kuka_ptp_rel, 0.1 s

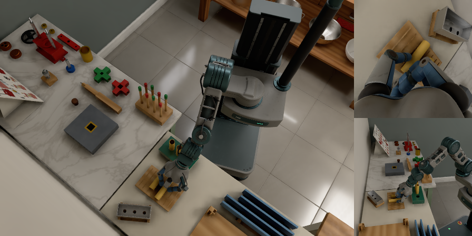R joints 88 -87 36 95 16 20 99, 602 -259 34, 44 -26 -86, -36 -93 10, 20, tips 0 -18 157, -23 0 94, 0 21 159, 17 0 124. Torso joints 514. Base. Camera 894 -172 1335, -43 -9 -90, -27 96 3

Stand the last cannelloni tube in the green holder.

PTP_REL {A1 -0.04, A2 0.02, A3 -0.13, A4 -0.02, A5 0.02, A6 0.14, A7 -0.03}
GRIP(5.1)
